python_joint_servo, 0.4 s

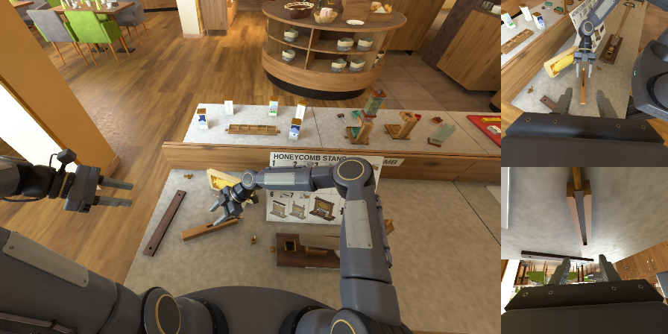R joints 3 80 41 82 -26 39 -78, 426 167 869, -28 65 -71, -92 -40 0, 54. L joints 25 8 -26 101 34 85 49, 347 365 1114, 28 -71 -64, -93 -36 0, 46. Torso joints 572. Base. Camera 51 7 1584, 66 4 -75, 6 -100 0
right.servo_j([0.060, 1.402, 0.712, 1.430, -0.454, 0.677, -1.357])
right.gripper.move(0.054)
left.servo_j([0.439, 0.138, -0.462, 1.765, 0.585, 1.482, 0.862])
left.gripper.move(0.046)
torso.move(0.572)
base.move(0.000, 0.000, 0.000)

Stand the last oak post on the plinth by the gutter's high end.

right.servo_j([0.076, 1.488, 0.683, 1.392, -0.479, 0.643, -1.404])
